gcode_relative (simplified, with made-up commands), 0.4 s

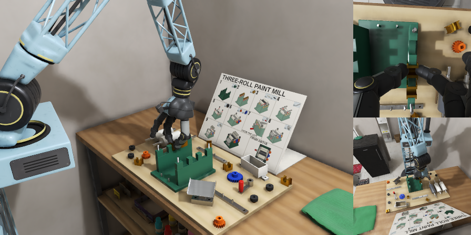R 550 62 122, -21 1 -98, -18 98 5, 11, tips 0 -18 176, 30 95 176, 0 16 178, -30 96 176. Base. Camera 84 -971 720, 39 83 -41, 89 -45 -6

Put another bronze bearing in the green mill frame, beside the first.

G91 G1 X0.0 Y0.0 Z-5.3 A0.0 B0.0 C0.0 S0.5
